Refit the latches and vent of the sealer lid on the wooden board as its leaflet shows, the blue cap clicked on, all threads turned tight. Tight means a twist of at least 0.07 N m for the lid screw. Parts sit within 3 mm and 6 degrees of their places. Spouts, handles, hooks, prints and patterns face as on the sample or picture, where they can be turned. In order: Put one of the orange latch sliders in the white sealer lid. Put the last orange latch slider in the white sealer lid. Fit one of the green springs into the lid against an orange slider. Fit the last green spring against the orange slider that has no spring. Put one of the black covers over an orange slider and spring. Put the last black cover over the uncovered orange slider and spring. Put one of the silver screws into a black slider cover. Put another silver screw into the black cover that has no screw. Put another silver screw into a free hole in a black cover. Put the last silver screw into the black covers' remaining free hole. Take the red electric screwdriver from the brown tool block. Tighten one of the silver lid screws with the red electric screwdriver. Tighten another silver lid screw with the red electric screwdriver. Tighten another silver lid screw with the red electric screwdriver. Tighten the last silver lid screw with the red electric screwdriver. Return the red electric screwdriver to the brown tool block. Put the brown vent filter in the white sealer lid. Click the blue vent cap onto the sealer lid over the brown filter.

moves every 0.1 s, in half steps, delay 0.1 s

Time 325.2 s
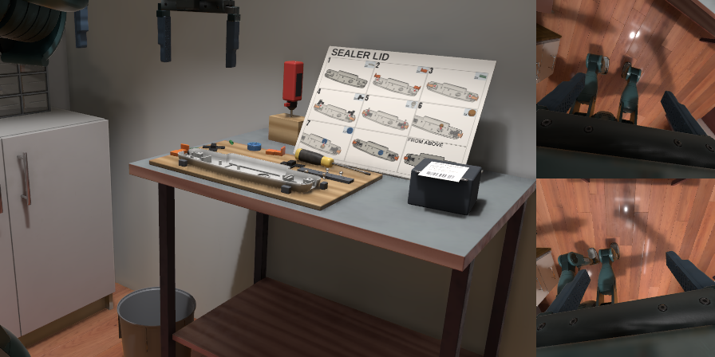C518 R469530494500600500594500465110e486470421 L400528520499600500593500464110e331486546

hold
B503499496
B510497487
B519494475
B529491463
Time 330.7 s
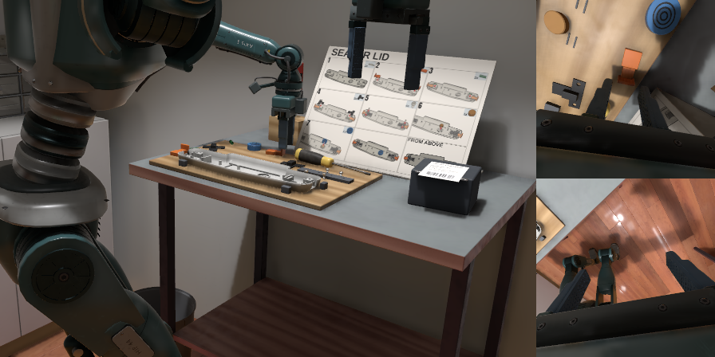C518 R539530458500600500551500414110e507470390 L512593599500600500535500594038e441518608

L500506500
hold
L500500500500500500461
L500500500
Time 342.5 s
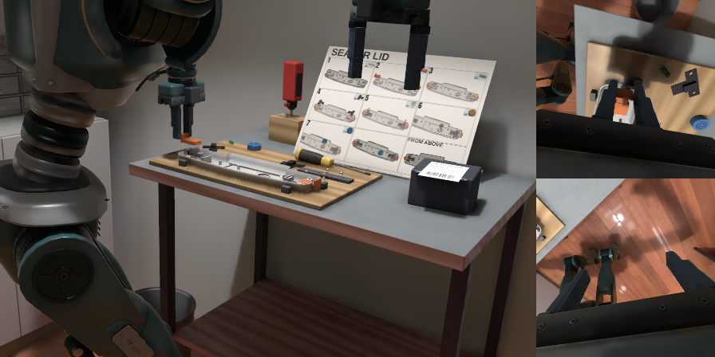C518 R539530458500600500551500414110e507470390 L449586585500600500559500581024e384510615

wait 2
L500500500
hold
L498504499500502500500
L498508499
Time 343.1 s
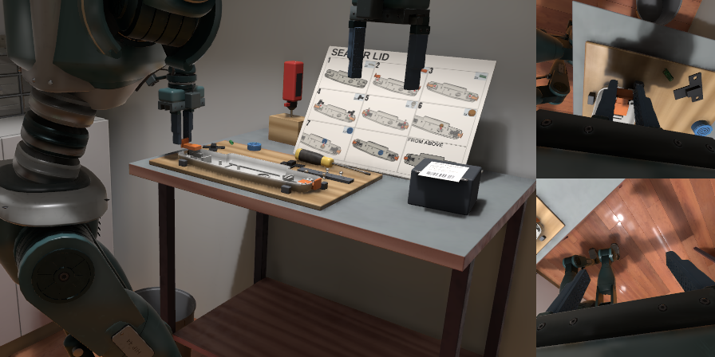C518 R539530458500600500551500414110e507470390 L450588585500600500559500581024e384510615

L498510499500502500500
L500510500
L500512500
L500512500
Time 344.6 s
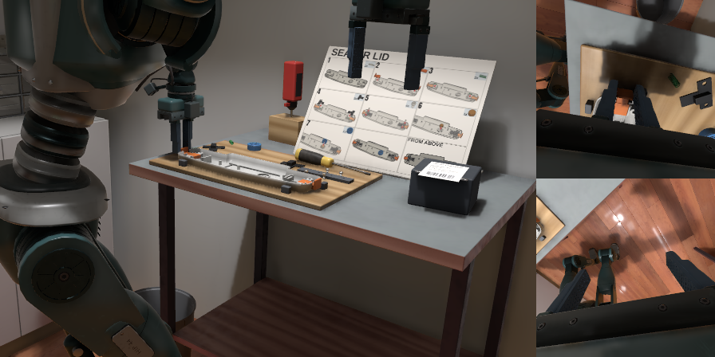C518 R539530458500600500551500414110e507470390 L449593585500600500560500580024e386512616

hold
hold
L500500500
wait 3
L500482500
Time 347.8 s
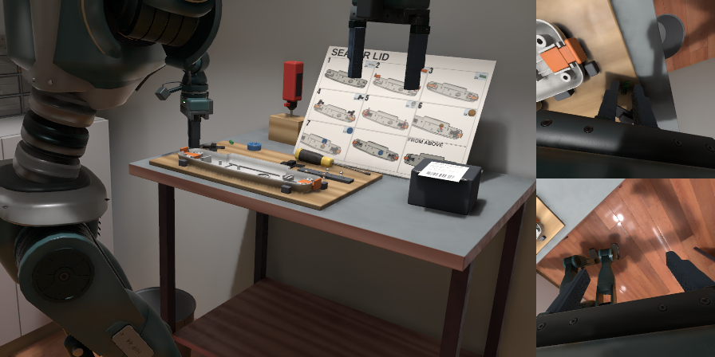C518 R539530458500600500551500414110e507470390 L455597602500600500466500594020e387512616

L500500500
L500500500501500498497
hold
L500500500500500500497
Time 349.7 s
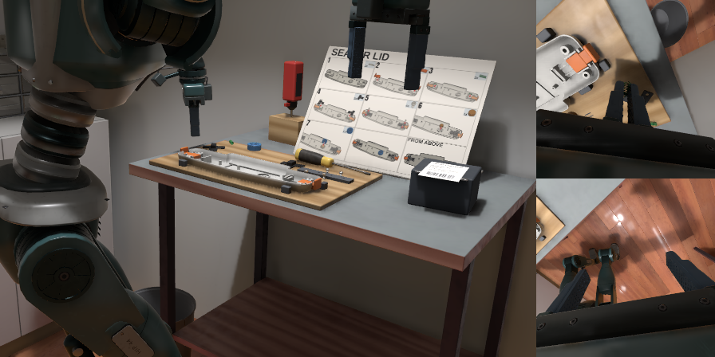C518 R539530458500600500551500414110e507470390 L457585597508600500494500600008e382510615

L516498453498570480500
L514502449495570481500
L516508440491566482500
L517516433492560485500e518502507
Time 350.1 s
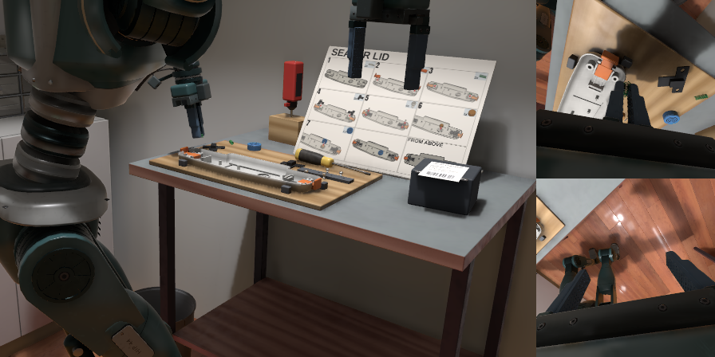C518 R539530458500600500551500414110e507470390 L460585585520597490544500590008e381510614

L515526442495538491500e532504509
L510528457
L503518474
hold
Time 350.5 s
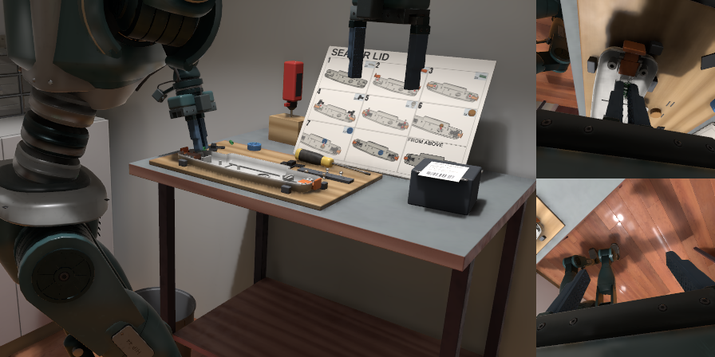C518 R539530458500600500551500414110e507470390 L462590575522596484559500581008e387512616

L500500500
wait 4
L499500502
hold
hold
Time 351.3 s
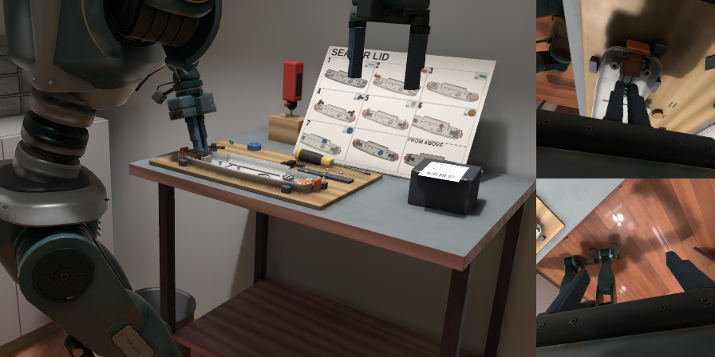C518 R539530458500600500551500414110e507470390 L462590575522596484558500581008e387512616

hold
L502506501
L502512501
L500514500
L499510502
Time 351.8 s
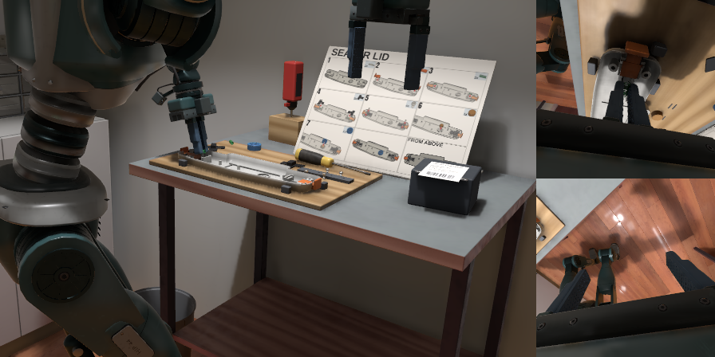C518 R539530458500600500551500414110e507470390 L462592576522596484558500581008e387512616

L497506503
L495504503502500501500
L496504502508500512500
L499504502516500524500
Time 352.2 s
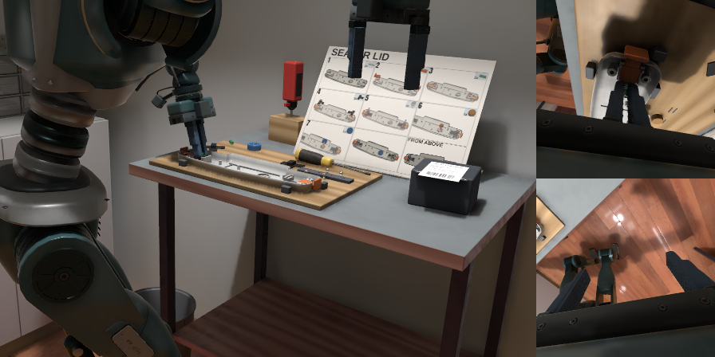C518 R539530458500600500551500414110e507470390 L461593576521597485558500581008e389513616

L502504501522500529500
L502506501521500528500
L502510501513500519500
L503512500
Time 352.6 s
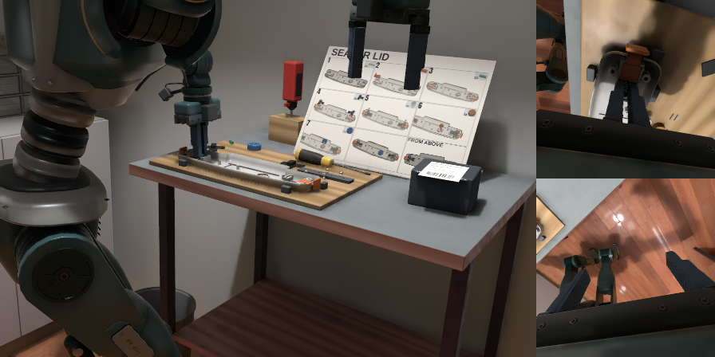C518 R539530458500600500551500414110e507470390 L461594576501600499559500581008e404513618

L501512498
L501510498
L501508498
hold
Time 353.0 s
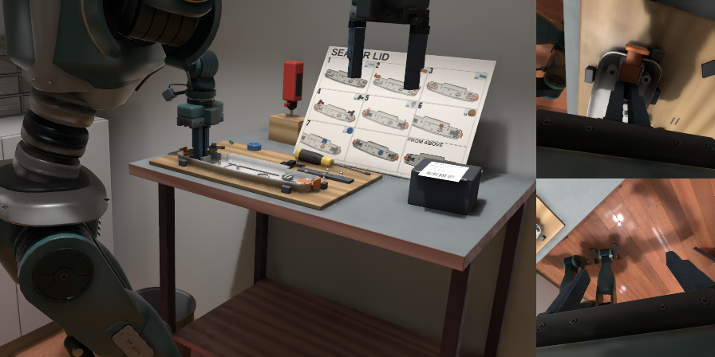C518 R539530458500600500551500414110e507470390 L462595576500600500558500581008e405514618

hold
L501504498498500499507
L501502498
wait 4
L498490499
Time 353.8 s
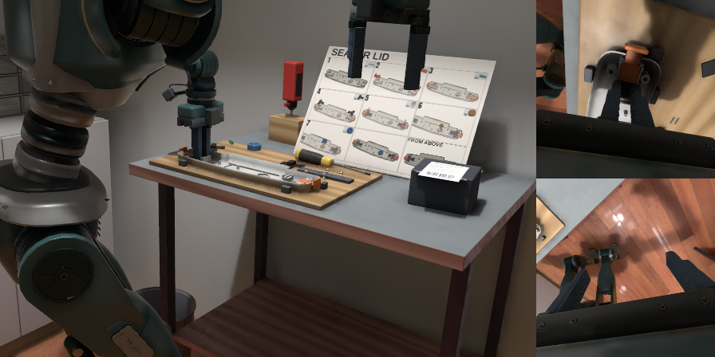C518 R539530458500600500551500414110e507470390 L462595576500600500558500581015e404514618

L498482499500502500497
L500486500
L500496500
L500500500500500500497
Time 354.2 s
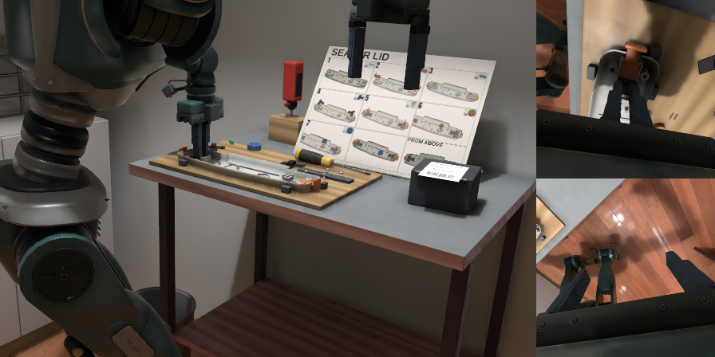C518 R539530458500600500551500414110e507470390 L462592576500600500559500581012e404513618

hold
L500500500500500500497
hold
hold
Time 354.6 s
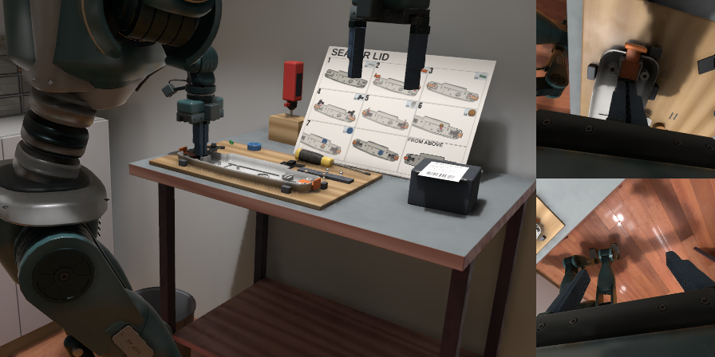C518 R539530458500600500551500414110e507470390 L462592576500600500559500581000e404513618

hold
L501506498e507494501
L501512498
L502514501
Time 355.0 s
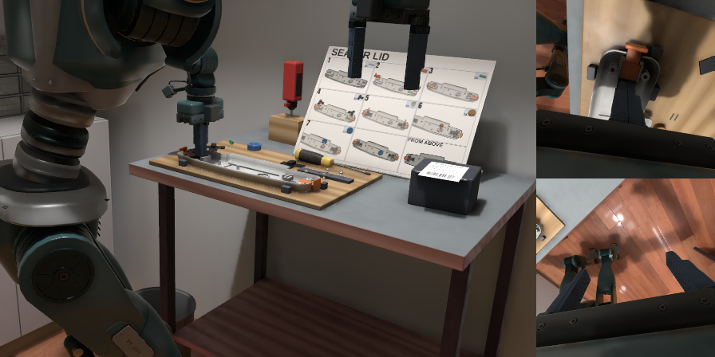C518 R539530458500600500551500414110e507470390 L462593576500600500559500581000e405512618

L500516500
L500516500
hold
hold
L500494500
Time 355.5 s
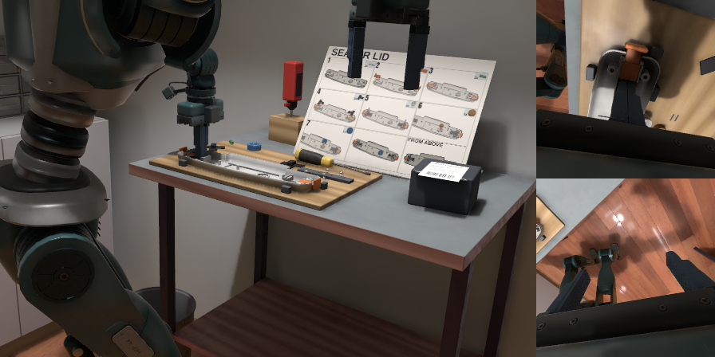C518 R539530457500600500551500414110e507470390 L462594576500600501559499581000e405513618

L500472503
L506446515500506500500
L510436532500514500520
L519458561500526500500
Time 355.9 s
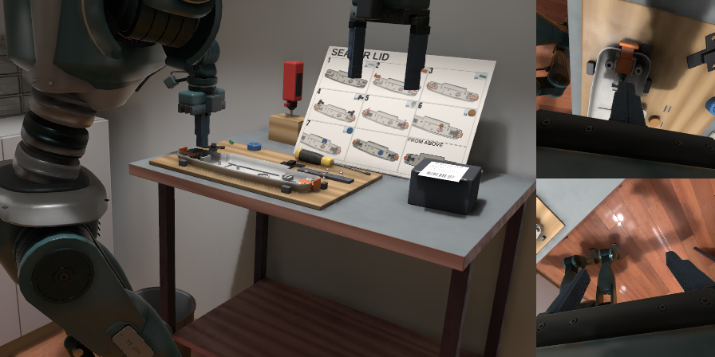C518 R539530458500600500551500414110e507470390 L463584579500600500563500578002e401509618

L527486586500538500500
L530498598500542500500
L531500600500542500500
L530500598500544500500
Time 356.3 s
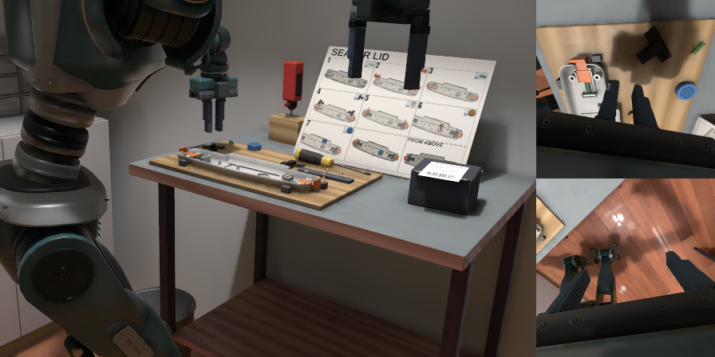C518 R539530458500600500551500414110e507470390 L469582600500600500583500556020e399508618

L531502597500542500500e516494503
L528514591503534500500e524496502
L525524582503526500500
L518532559
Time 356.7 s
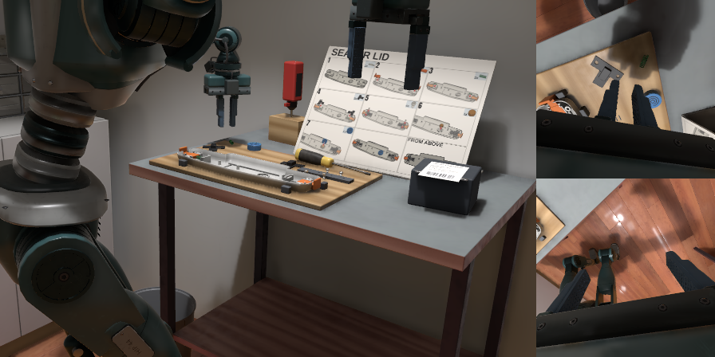C518 R539530458500600500551500414110e507470390 L475585619500600500594500533020e404508618

L512532539500504500500
L506520521501502498500
hold
hold
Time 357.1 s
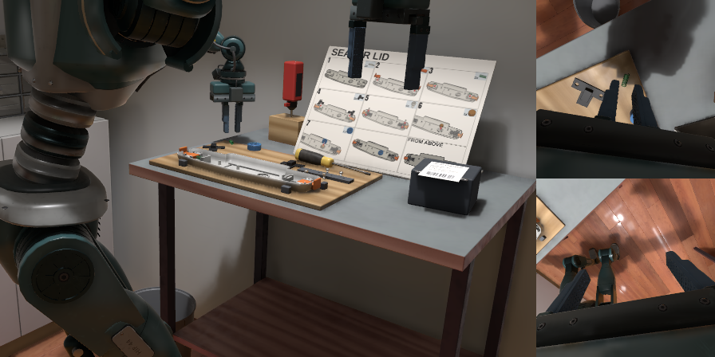C518 R539530458500600500551500414110e507470390 L477589625500600500595500531020e406509618

hold
hold
hold
L499516502
L497530503499498502500
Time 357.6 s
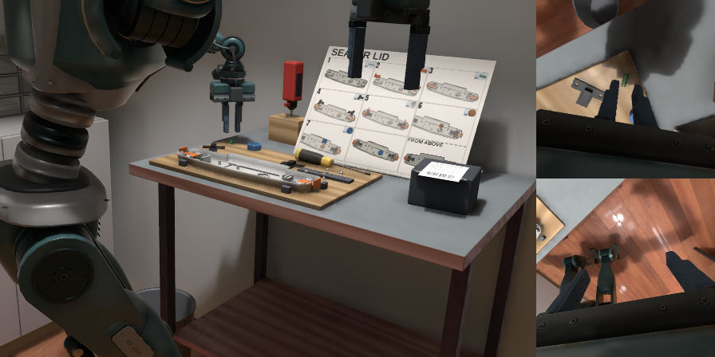C518 R539530458500600500551500414110e507470390 L477590625500600500595499531020e406510618

L497536500
L500532500
L500520500
hold
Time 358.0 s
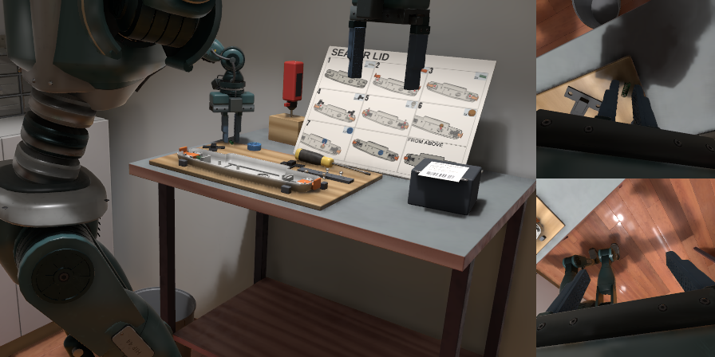C518 R539530458500600500551500414110e507470390 L477597625500600500595501532020e408512618

hold
L500498500500500500497
hold
hold
L500500500500500500497
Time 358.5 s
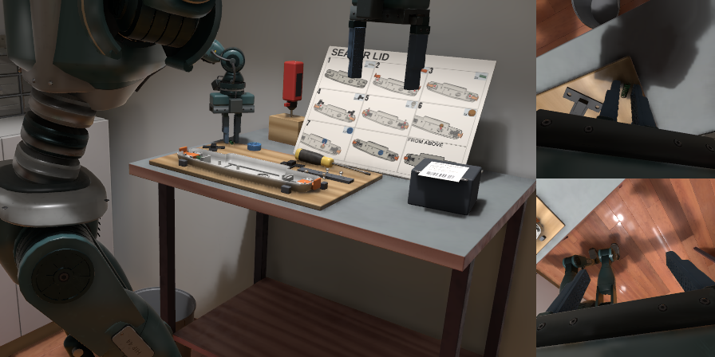C518 R539530458500600500551500414110e507470390 L477597625500600500595501532017e408512618

hold
L500500500500500500497
hold
L500500500500500500497
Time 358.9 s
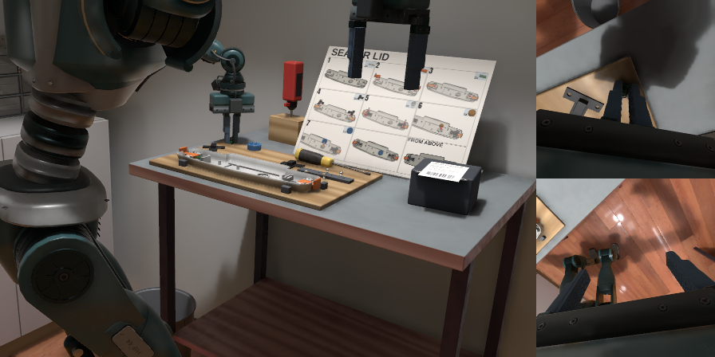C518 R539530458500600500551500414110e507470390 L477597625500600500595501532011e408512618

hold
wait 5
L500500497
hold
hold
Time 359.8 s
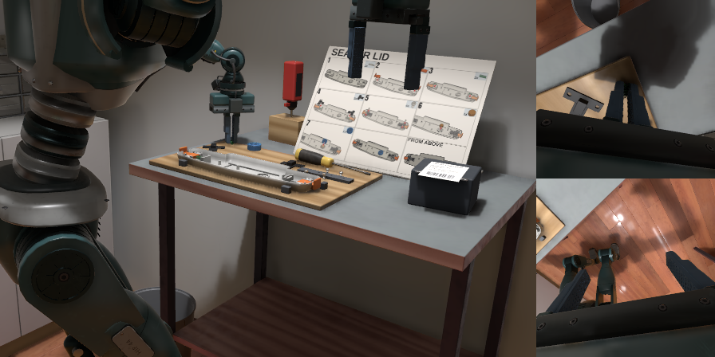C518 R539530458500600500551500414110e507470390 L477597625500600500595500532008e408512618

hold
L500480500
L501458498
L509444484503496500500
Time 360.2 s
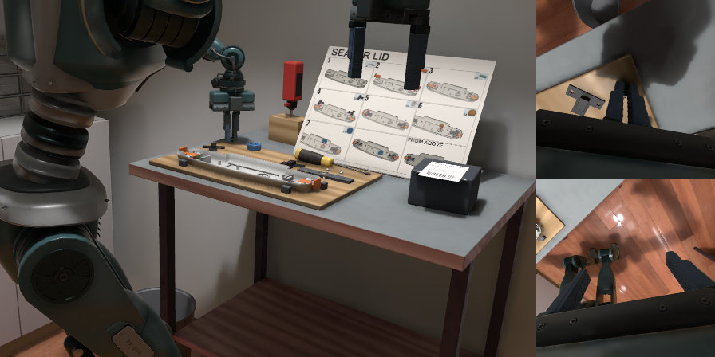C518 R539530458500600500551500414110e507470390 L477592625500600500595500532008e407511618

L515446463504492501500
L529464438506486502500
L538488417507482504500e549488497
L542500410507480504500
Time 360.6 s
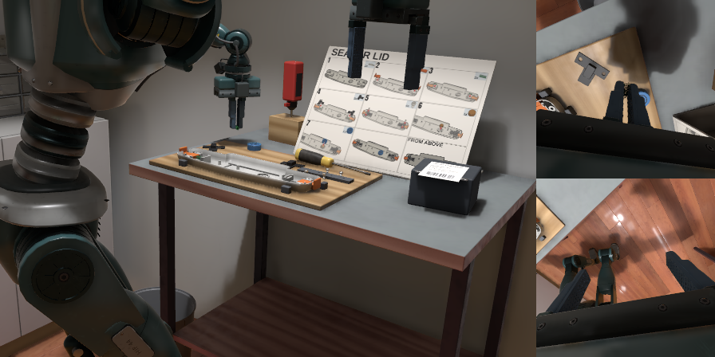C518 R539530458500600500551500414110e507470390 L482585612498600504591500541008e412508618

L542500410507480504500
L539500410506480505500
L540500409506478505500
L540500409508478506500
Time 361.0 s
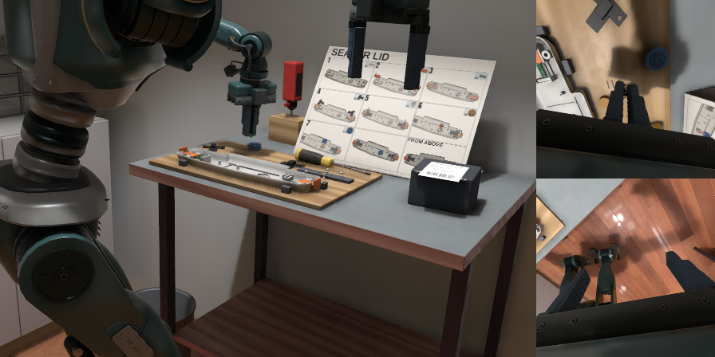C518 R539530458500600500551500414110e507470390 L491584592494599509584500555008e428508614

L540500409508480506500
L540500409506480505500e584498459
L540500409506480505500
L539500410506480505500
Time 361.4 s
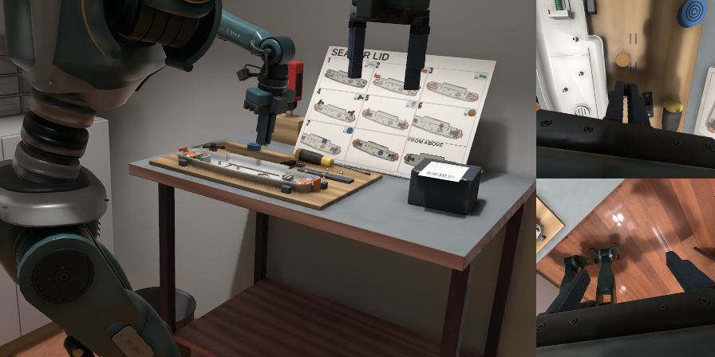C518 R539530458500600500551500414110e507470390 L500584572487598514575500567008e447508605

L539500407506478505500
L539500407506478505500
L539500410505480507500
L537510416503484505500
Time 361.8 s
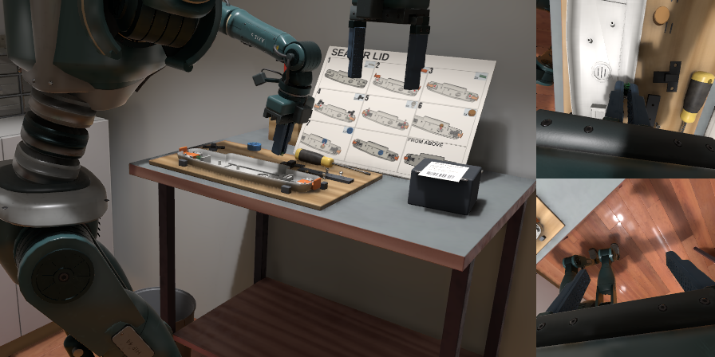C518 R539530458500600500551500414110e507470390 L509584552480597516563500578008e464511590

L533520423503490505500
L526526441502494501500
L518528460
L508518481
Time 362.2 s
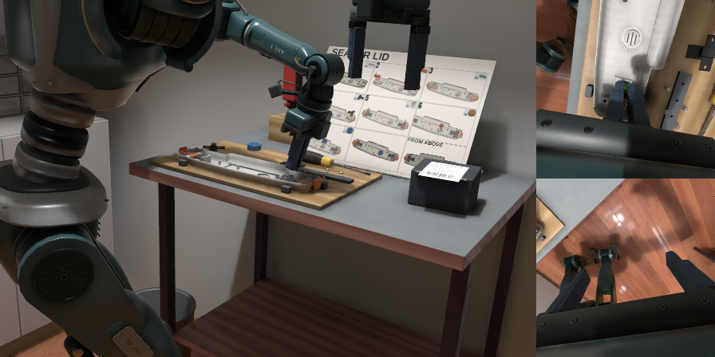C518 R539530458500600500551500414110e507470390 L514589539477596516558500581008e472515577

L502506494
hold
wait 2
L499504504
L498510506
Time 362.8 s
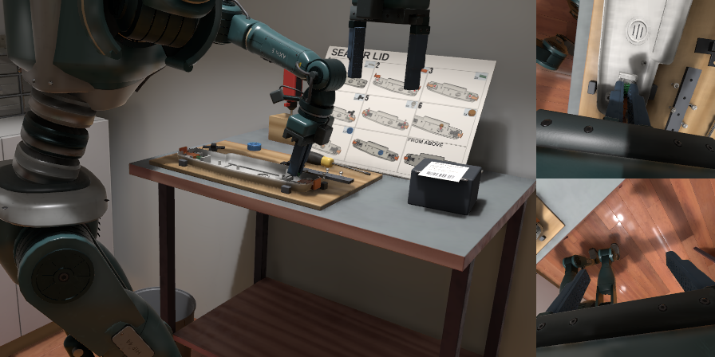C518 R539530458500600500551500414110e507470390 L515590538478596516558500581008e472516576

L497512503502500501500
L500510500
L503506497
L505504497497500497500
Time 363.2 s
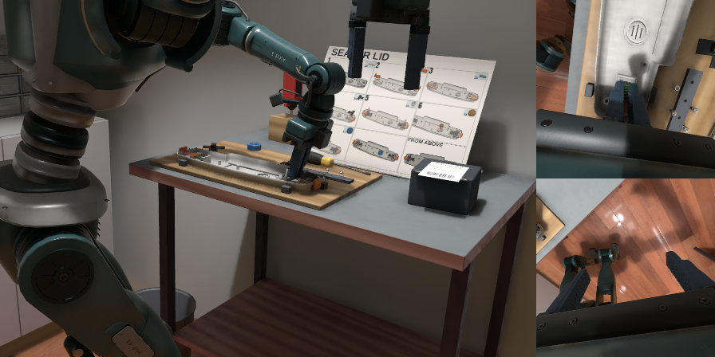C518 R539530458500600500551500414110e507470390 L515593539477596516558500581008e472517576

L504504498490500487500
L500504500484500476500
L500504500480500470500
L500506500479500472500
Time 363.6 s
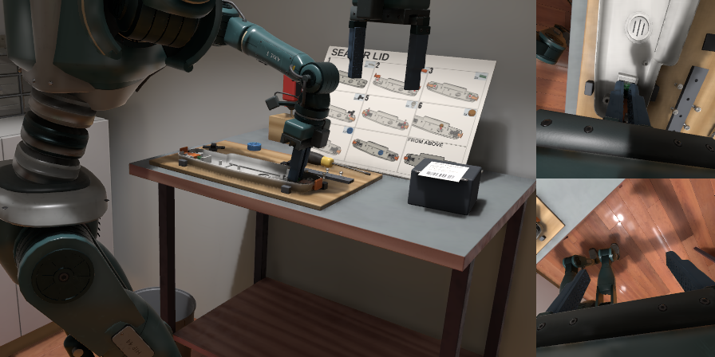C518 R539530458500600500551500414110e507470390 L515593538489599508559500581008e467517584

L500508500486500483500
L500512500
L500514500
L499512502
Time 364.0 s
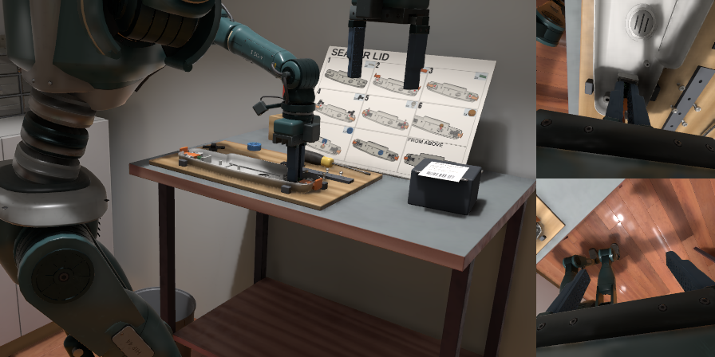C518 R539530458500600500551500414110e507470390 L515594538500600500558500581008e463518589

hold
hold
L500502500502500501507
hold
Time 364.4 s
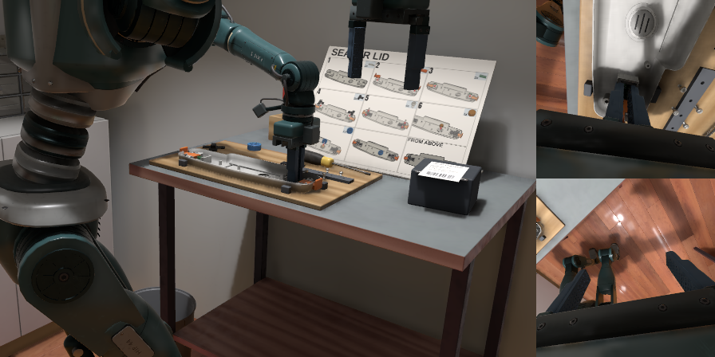C518 R539530458500600500551500414110e507470390 L515595538500600500558500581010e463519589

L500500500
hold
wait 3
L500490500
L500482500500500500497
